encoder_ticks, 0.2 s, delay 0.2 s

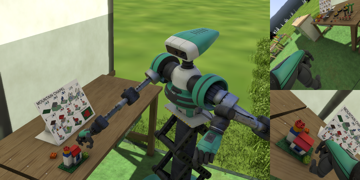R joints 61 2 -53 52 3 -95 90, 630 -108 852, -1 -4 -100, 57 -82 3, 12, tips 18 28 106, 18 66 107, 6 44 68, -10 42 60, -22 40 55. L joints -45 64 76 123 72 -85 24, 356 499 1092, 0 0 -100, -95 -31 0, 35, tips 15 -13 113, 15 -83 115, 6 -43 74, -10 -40 66, -22 -39 60. Torso joints 282. Base. Camera 1013 1072 1798, -46 -78 -43, -87 50 3
2738,2070,1450,2643,2087,970,3068,12,18,28,106,18,66,107,6,44,68,-10,42,60,-22,40,55,1537,2777,2917,3448,2872,1086,2316,35,15,-13,113,15,-83,115,6,-43,74,-10,-40,66,-22,-39,60,282,0,0,2048

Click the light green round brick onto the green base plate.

2810,2103,1489,2760,2131,837,3014,25,16,17,108,16,77,109,6,43,74,-10,40,64,-21,39,58,1537,2778,2917,3448,2871,1086,2317,54,16,0,124,15,-95,125,6,-43,74,-10,-40,65,-21,-39,60,282,0,0,2048
